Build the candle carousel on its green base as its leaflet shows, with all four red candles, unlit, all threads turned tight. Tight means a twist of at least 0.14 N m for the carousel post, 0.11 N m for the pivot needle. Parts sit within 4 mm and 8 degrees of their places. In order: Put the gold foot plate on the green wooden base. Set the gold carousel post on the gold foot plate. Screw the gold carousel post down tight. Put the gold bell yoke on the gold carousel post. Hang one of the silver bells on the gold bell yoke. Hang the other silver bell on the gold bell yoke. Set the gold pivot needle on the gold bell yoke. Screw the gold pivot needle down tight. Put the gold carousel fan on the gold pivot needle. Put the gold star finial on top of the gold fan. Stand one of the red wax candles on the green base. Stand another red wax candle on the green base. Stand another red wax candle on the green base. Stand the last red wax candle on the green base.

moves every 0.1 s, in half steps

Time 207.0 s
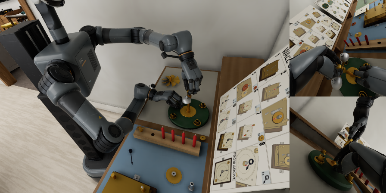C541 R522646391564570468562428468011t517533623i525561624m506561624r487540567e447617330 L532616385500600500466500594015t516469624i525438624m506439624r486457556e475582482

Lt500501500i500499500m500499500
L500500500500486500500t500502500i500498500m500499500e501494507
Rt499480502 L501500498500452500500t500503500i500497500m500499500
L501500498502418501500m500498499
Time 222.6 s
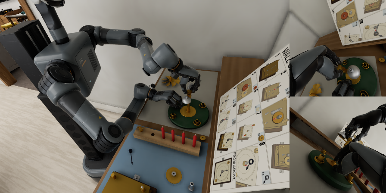C541 R522646391564570468562429468011t517533623i525561624m506561624r487540567e447617330 L533616385500600500403500474018t516472624i525439625m506437625r487460566e475579464

Lt501492498i500502499m500504499r500500498
Lt501494499i500501499r500500497
Lt500494499i500503499m500504499
L502500501500506500500t500492499i500504499r500500497
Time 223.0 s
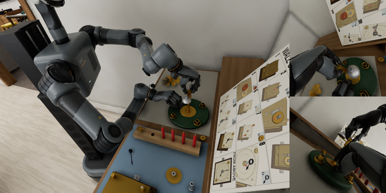C541 R522646391564570468562429468011t517533623i525561624m506561624r487540567e447617330 L533616385500600500403500475015t517470624i525439625m506438625r487460564e475579464

L502500501500538500500t501492498m500505498r500500497e506496540
L500502500500576500500
L499502502500594500500t501492498i500504499r500500497
L499500502498598499500t500490497i500505498m500505498
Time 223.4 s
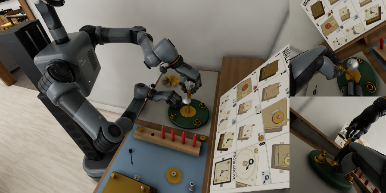C541 R522646391564570468562429468011t517533623i525561624m506561624r487540567e447617330 L532616385500600501405500531014t518469624i525439625m506438624r487460560e476579475

L499500502498598499500t500490497r500499497e499502556
L501500503498598499500t500489497i500506498m500506498
Rt499487502 L501500503498598499500
L501502503498592499500r500499499
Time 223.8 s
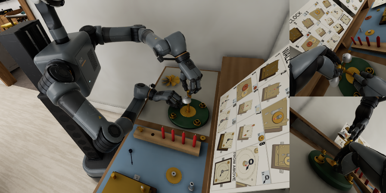C541 R522646391564570468563429468011t517533623i525561624m506561624r487540567e447617330 L532617385500600500450500587014t517468623i525438624m506438625r487459558e475580484

L501500503497562501500
L502500501499524502500
Lt499492498m500506498r500499499
L502500501500500500500t499494498i500505499m500505498
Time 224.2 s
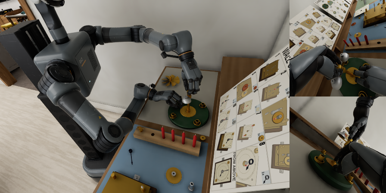C541 R522646391564570468563429468011t517533623i525561624m506561624r487540567e447617330 L532617386500600500467500595014t517469623i525439624m506438625r486457557e476580482

Lt499495499i500504499m500504499
L502500501500498500500t500498499i500502499m500502499
L502500501500494500500t501500500i500499500m500499500r500501501
L502502501500494500500t501501500
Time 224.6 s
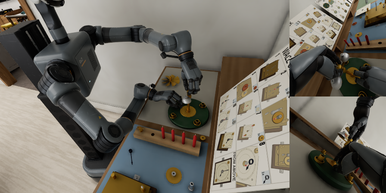C541 R522646391564570468563429468011t517533623i525561624m506561624r487540567e447617330 L532616386500600500465500594016t517470623i525437625m506437625r486458557e476580483

L500502500500494500500t500501500i500498500m500498500
L500502500501466503500t500502500i500498500m500498500e499510506
L503502499501430503500t500503500i500497500m500497500e497520505
L501500498500408500500t500502500i500497500
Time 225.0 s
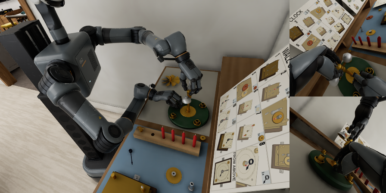C541 R522646391564570468563429468011t517533623i525561624m506561624r487540567e447617330 L532617386499600500434499575022t517473623i525434625m506434625r487458557e475582484

L500500496500402500500
L503500495500400500500m500499500r500501503
L505500496502398501500r500501505
L504500497502398501500r500501505e498486419
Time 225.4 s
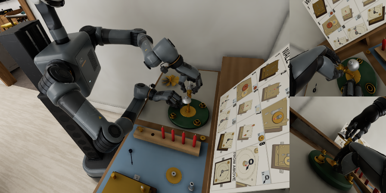C541 R522646391564570468563429468011t517533623i525561624m506561624r487540567e447617330 L532616385500600499400500508023t517473623i525433625m506433625r487459561e475582475

L503502499502400501500r500501506e494478410
L501500498503430499500
L501502498503470499500r500500503
L502502501
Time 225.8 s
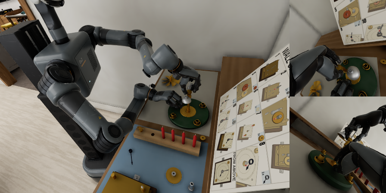C541 R522646391564570468562429468011t517533623i525561624m506561624r487540567e447617330 L533616385501600500406501467024t517473623i525433625m506433625r487460566e474580462

Lr500500501
hold
hold
hold
L501502498
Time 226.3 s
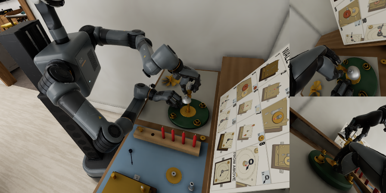C541 R522646391564570468563429468011t517533623i525561624m506561624r487540567e447617330 L533616385501600500406501467024t517473623i525433625m506433625r487460567e474580461

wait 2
Rt499486502
hold
L500502500499502502500t499497500i500504500m500505499
L500502500499504502500t499496500i500505500m500506499
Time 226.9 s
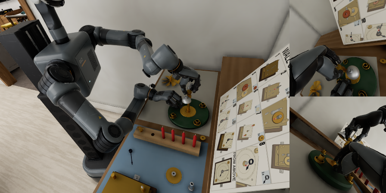C541 R522646391564570468563429468011t517533623i525561624m506561624r487540567e447617330 L532616385500600500405500468020t517472623i525435625m506435625r487460567e474580461

L503500499500506500500t500496500i500505500m500506500
L503500499500506500500t500496500i500505500m500500501
L500500500500506500500t500501500i499505500m500499500
L500502500500508500500t500498500i500501500m500503499
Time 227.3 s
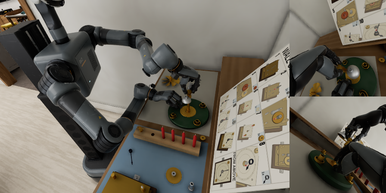C541 R522646391564570468563429468011t517533623i525561624m506561624r487540567e447617330 L532616385500600500404500473017t517470624i525438626m506436625r487460567e474580463

L502502501500506500500t501494498i500503498m500506498r500500499
Lt501489497i500505498m500507498r500500497
Lt501490497m500505498
Rt499486503 L501500498r500500497
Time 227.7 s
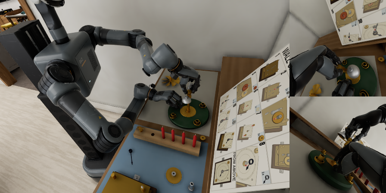C541 R522646391564570468563429468011t517533623i525561624m506561624r487540567e447617330 L532616385500600500403500475014t517469623i525438625m506439625r487460564e475580464

Lr500500497
L501500498500514500500i500505498m500505498r500500497
Rt499486502 L501500498500550500500r500500497e507496549
L500500500500582500500i500506498r500500497
